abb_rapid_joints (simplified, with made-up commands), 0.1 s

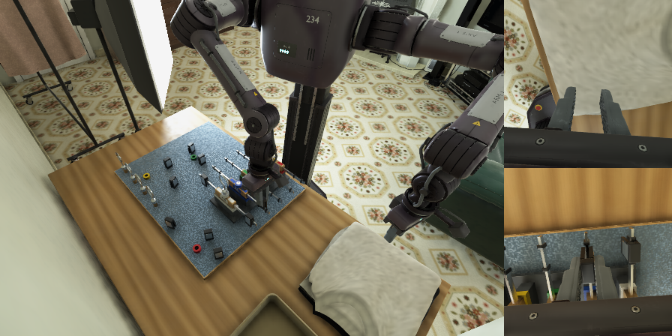R joints 100 -4 -128 84 -47 12 -73, 458 63 868, 3 8 -100, 96 -28 1, 14. L joints 112 75 -129 99 -72 3 -9, 427 431 926, 0 0 -100, 85 -53 0, 28. Torso joints 775. Base. Camera 913 281 1542, -60 -34 -73, -49 87 0
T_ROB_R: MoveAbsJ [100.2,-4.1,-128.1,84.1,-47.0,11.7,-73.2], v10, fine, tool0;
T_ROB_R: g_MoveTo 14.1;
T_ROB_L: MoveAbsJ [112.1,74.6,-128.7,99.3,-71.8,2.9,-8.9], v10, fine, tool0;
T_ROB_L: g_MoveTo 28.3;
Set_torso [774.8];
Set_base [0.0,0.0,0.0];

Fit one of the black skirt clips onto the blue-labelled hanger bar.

T_ROB_R: MoveAbsJ [99.6,-7.4,-128.8,80.4,-49.4,14.5,-73.3], v150, fine, tool0;
T_ROB_R: g_MoveTo 0.3;
